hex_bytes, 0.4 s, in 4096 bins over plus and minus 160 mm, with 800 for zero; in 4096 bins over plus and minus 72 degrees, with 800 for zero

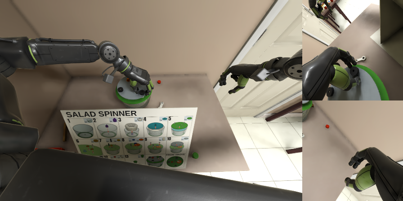R 328 365 315, 0 100 -1, -31 1 95, 33, tips 15 23 124, 24 71 125, 7 70 125, -10 40 66, -21 39 60. L -45 420 332, -1 100 1, -100 -1 7, 32, tips 15 -24 124, 24 -70 125, 6 -70 125, -10 -40 66, -21 -39 60. Base. Head 9 56. Camera 562, 0 83 56, 100 0 0

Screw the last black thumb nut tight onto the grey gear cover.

7FB7FF802800800800A798008008008008008008008008008008008008008008008017F98037FE7FF51BABB800800800800800800800800800800800800800800800800800800800800
